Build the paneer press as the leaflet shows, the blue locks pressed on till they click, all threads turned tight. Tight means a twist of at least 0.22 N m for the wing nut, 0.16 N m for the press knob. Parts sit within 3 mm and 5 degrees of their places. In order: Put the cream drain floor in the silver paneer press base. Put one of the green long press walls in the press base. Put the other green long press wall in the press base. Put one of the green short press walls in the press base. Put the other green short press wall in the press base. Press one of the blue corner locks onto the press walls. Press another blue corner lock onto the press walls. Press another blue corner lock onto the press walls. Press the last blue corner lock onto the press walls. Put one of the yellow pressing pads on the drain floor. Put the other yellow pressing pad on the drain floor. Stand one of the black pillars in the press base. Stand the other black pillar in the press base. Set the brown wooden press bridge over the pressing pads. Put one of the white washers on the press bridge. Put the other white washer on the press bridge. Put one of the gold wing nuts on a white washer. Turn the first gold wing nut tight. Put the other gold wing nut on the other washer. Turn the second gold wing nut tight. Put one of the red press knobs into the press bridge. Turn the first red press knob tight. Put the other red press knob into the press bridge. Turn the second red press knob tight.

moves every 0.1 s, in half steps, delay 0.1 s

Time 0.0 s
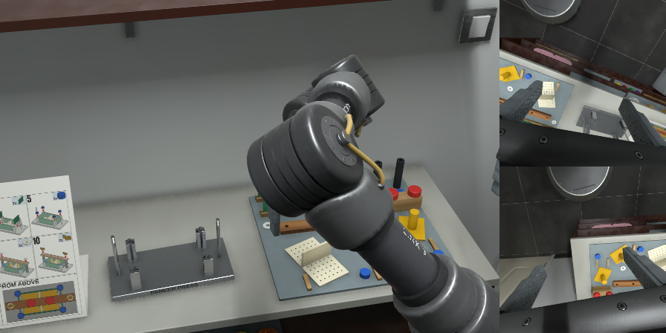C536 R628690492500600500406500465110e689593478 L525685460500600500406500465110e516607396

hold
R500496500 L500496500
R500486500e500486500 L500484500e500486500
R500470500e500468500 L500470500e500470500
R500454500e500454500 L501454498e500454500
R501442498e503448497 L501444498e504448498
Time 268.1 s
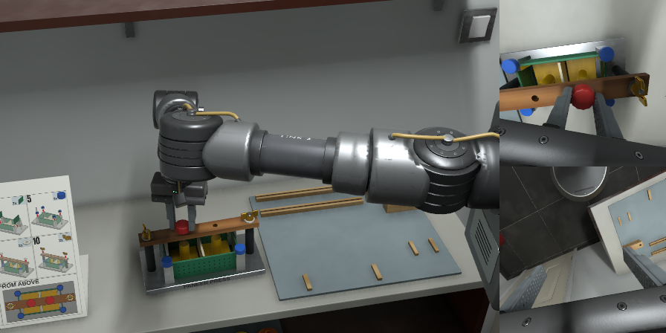C536 R652658521500600500400500501110e704561487 L463737517499600500402499521031e478646463

L520504503499632497500e500496500
L521504501499632497500e500494500
L522504499499632496500e499494496
L522504497499632496500
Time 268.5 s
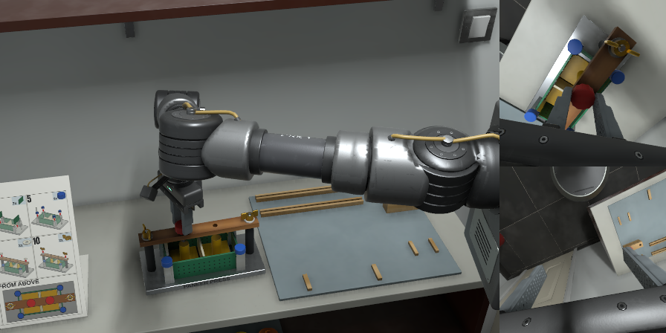C536 R652658521500600500400500501110e704561487 L463737517498600500450499587031e478645463

L523504495498632495500
L522504493498632495500
L520504492498632495500
L520504492496632494500
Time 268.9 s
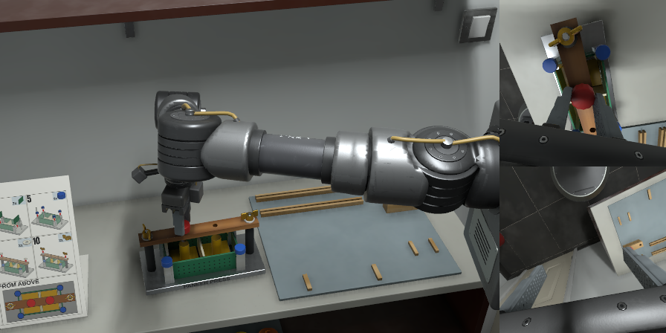C536 R651658522500600500400500501110e704561487 L463737517497600501532500595031e478645462

L518504491495632496500
L516504491495630496500
L514504490495632496500
L512504489495630496500
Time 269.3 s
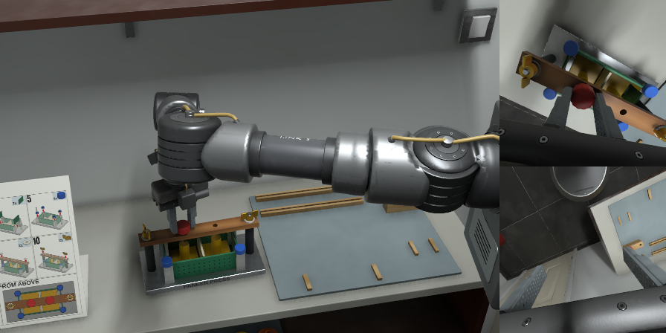C536 R652658522500600500400500501110e704561487 L463737517498600502592501539031e478645461

L511504491494630498500
L509504493494630498500
L508504494496630499500
L506504494496632499500
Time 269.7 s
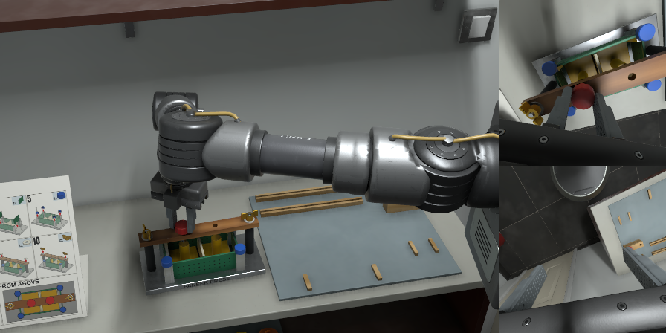C536 R652658522500600500400500501110e704561487 L463738517499600501590501457031e478645462

L506504496496630499500e502494507
L505504498498622499500
L505504498498584499500
hold
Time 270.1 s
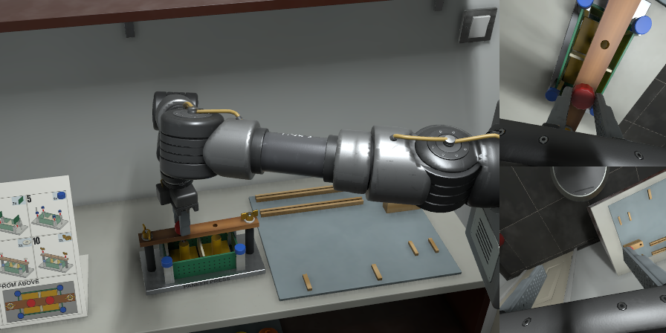C536 R652658522500600500400500501110e704561487 L463738517500600501532501405031e478645462

hold
hold
L506504496498502499510
hold
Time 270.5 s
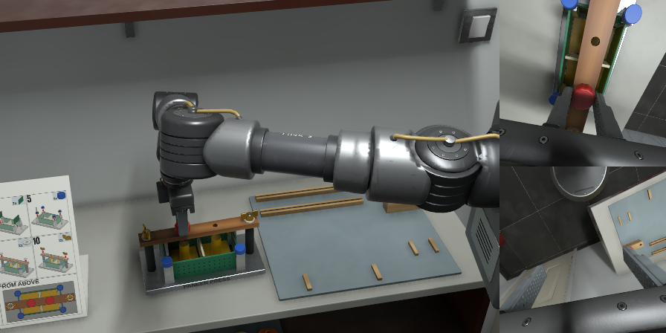C536 R652658522500600500400500501110e704561487 L463738517499600501523501403031e478645463

hold
hold
L500498500500492500500
L502498501500452500500
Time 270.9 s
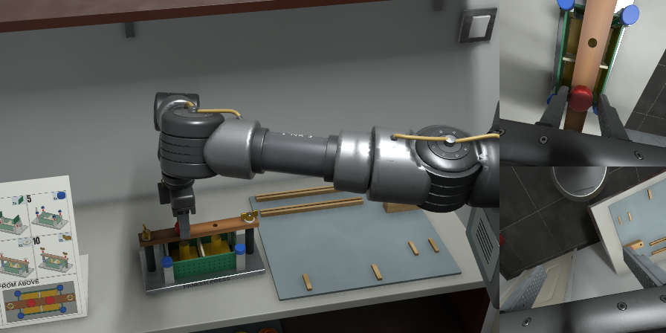C536 R652658522500600500400500501110e704561487 L464738517500600500522500403041e478645463

L505496504500408500500
L506496502500378500500
L504496501500370500500
L501500498500368500500
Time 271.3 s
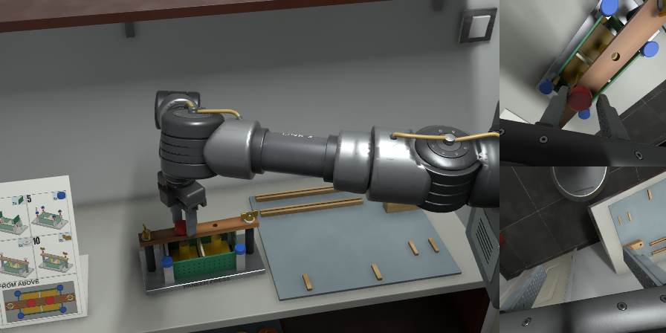C536 R652658522500600500400500501110e704561487 L464737517500600500580500439041e478645463

Re500502500 L500500500501368498500e499496502
L501500498500368500500
L503500499500368500500
L503500499500368500500
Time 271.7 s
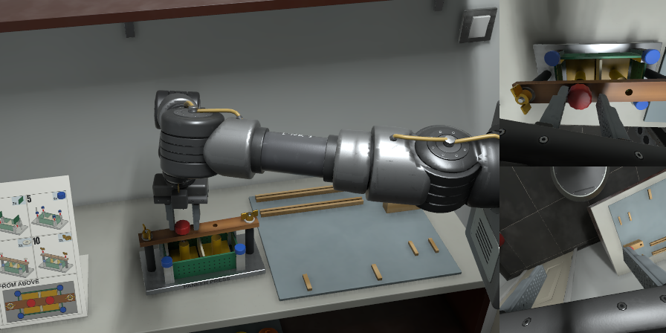C536 R652658522500600500400500501110e704561487 L464738518500600500599500511042e478645463

L503500499500368500500
L503498499500370500500
L500498500500370500500
L500500500501370498500
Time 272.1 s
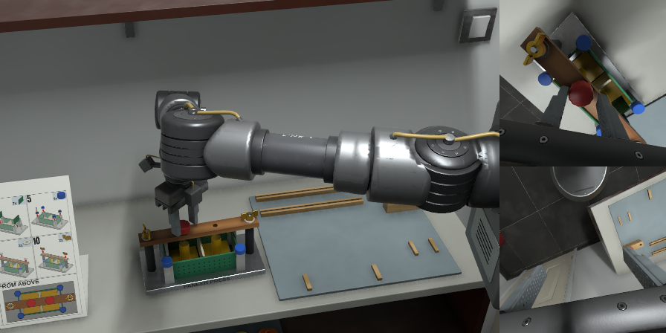C536 R652658522500600500400500501110e704561487 L464737517500600500557500582041e478646463

L500500500500368500500
L501500498500368500500
L500500500500370500500e500496500
L500500500500370500500
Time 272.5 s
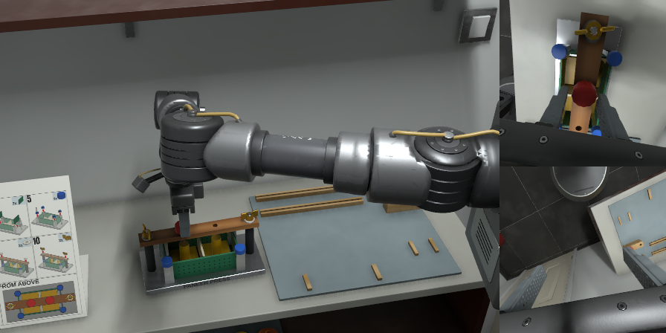C536 R652658522500600500400500501110e704561487 L464738517500600500475500597041e478646463

L500500500500370500500
L502500501500368500500
L500498500500368500500
L501498498500368500500
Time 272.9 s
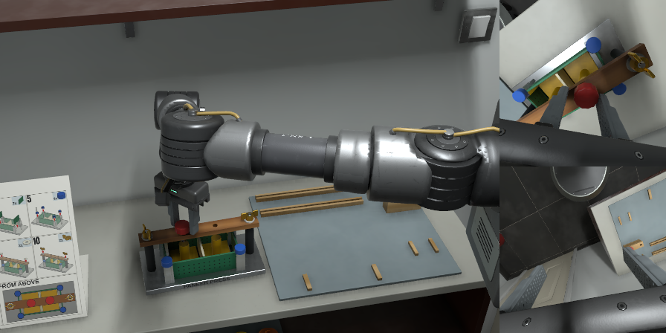C536 R652658522500600500400500501110e704560488 L464738518500600500411500545041e478646463

L501500498500376500460
L501500496500418500500
L503500499500462500500
hold
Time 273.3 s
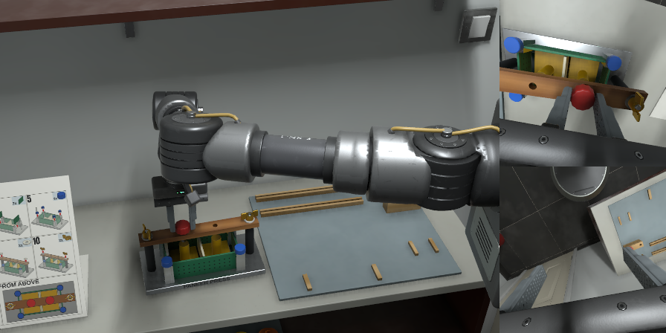C536 R652658522500600500400500501110e704560488 L463738517499600500402499478032e478647462

L511498499499508497500
L511500499499548497500
L509500499499594497500
L511500499499626497500
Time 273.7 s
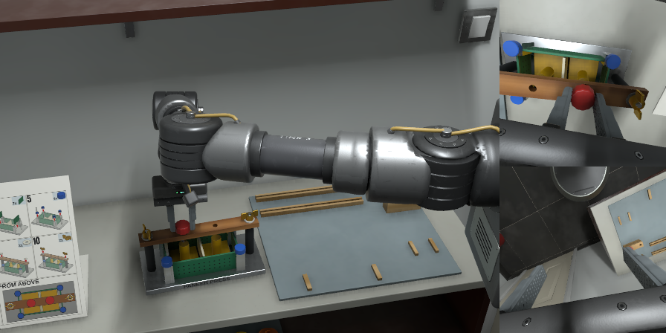C536 R652658522500600500400500501110e704560488 L463738517499600500400499493031e478647462

Re500502500 L511500499499634497500e501492503
L511500499499634497500
L511500499499634497500
L511500499499634497500
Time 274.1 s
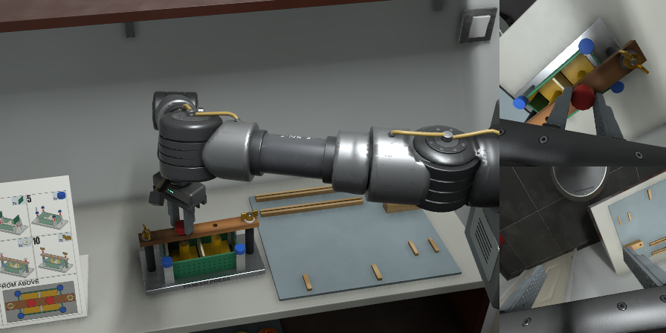C536 R652658522500600500400500501110e704561488 L463738517499600500428499570031e478646462

L511500499499636497500
L513500500499636497500
L513500500498636499500
L513500500498636499500
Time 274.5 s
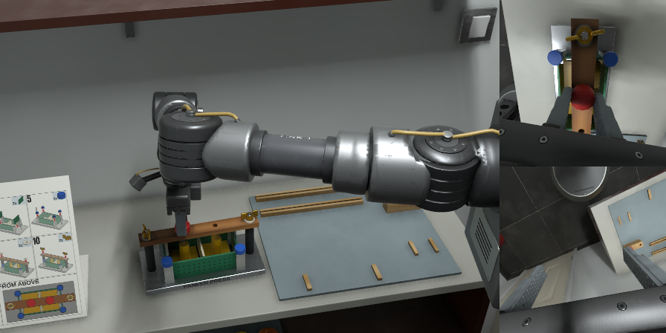C536 R652658522500600500400500501110e704561488 L463738517499600501506499600031e478646462

L513500500496634499500
L511500498496634499500
Re500502500 L511500498496636499500e501492509
L511500498496636499500
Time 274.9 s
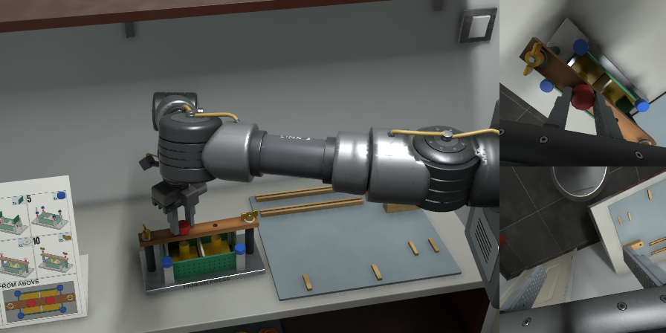C536 R652658522500600500400500501110e704561488 L463738517499600501580500561031e478646462

L511500498496634499500
L511500498498634499500
L511500499498634499500
L511500499498636499500
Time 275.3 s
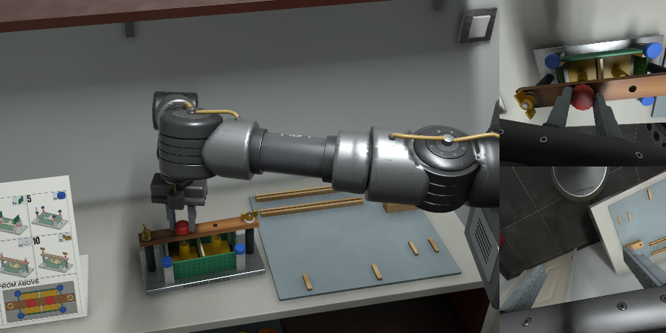C536 R652658522500600500400500501110e705561488 L463738517500600501598500480031e478645463

L511500499498636499500
L509500499500634500500
L509500499500626500500
L509498499501586498500
